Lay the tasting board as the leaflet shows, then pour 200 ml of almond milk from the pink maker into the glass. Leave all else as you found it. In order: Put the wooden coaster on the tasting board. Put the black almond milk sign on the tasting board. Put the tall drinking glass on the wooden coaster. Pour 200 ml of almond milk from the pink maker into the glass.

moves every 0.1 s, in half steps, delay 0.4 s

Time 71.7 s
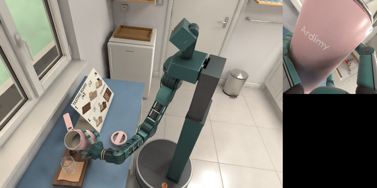C542 R430726403431474568568444547120t500403643i549529654m455526654e525735422

R494496484522500492500t501562511i463468486m527477492
R495494482522500492500t501562511i463468486m527477492
R495492485520500491500t501562511i463468486m527477492
R496490488519500493500i464467487m526477493
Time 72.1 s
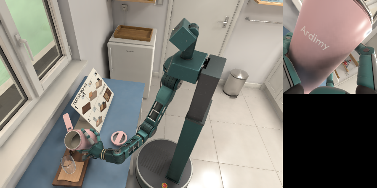C542 R430725403431473567567440544120t500403643i549528654m455526654e525735422

R497488493516500494500t501563511i464467487m526477493
R498488496513500494500t501563511i464467487m525477493
R499486497509500497500t501563511i464467487m525477493
Rt501563511i464467486m524477493
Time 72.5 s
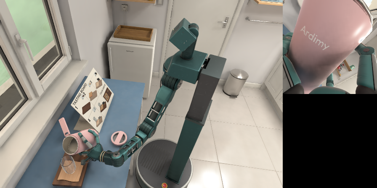C542 R429726399429467563563430534120t500403643i549528654m456526654e523733419

Rt501563511i465466486m524477493
Rt501564511i465466486m524477493
Rt501564511i465466487m523477494
Rt501564511i465466487m523477494
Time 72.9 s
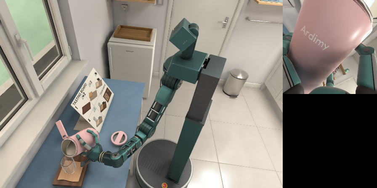C542 R427725397428464559559423525120t500403643i549528654m456526654e522732418

Rt501564511i465466487m523477494
Rt501564511i466465487m522477494
R503490502t501564511i466465487m522477494
Rt501565511i466465487m521477494
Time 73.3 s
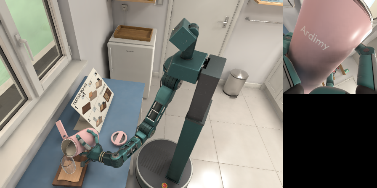C542 R427725397427464559559423525120t500403643i549528654m456526654e522732418

Rt501565510i466465486m521477494
Rt501565510i466464486m521477494
Rt501565510i466464486m520477494
Rt501565510i467464486m520477494
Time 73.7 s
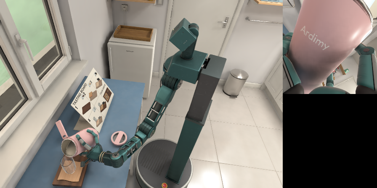C542 R427725397428464559559423525120t500403643i549528654m456526654e522732418

Rt501565510i467464486m520477494
Rt501565510i467464486m519477494
Rt501565510i467464486m519477494
R501492503503500499500t501565510i467464486m519477494
